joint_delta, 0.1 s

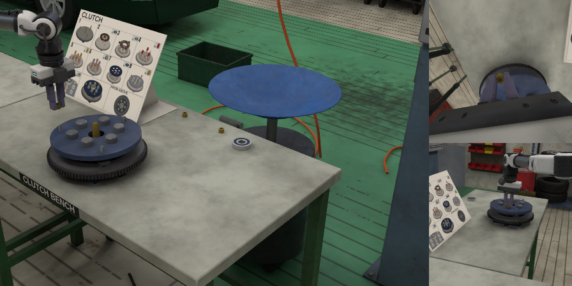R joints -96 91 97 131 -87 -84 -139, 550 184 142, 0 0 -100, 97 23 0, 16. Torso joints 661. Base. Camera 63 -1258 820, 51 71 -48, 82 -57 1

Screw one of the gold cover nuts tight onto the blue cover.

R523505479567488485379493 T498 B500500500
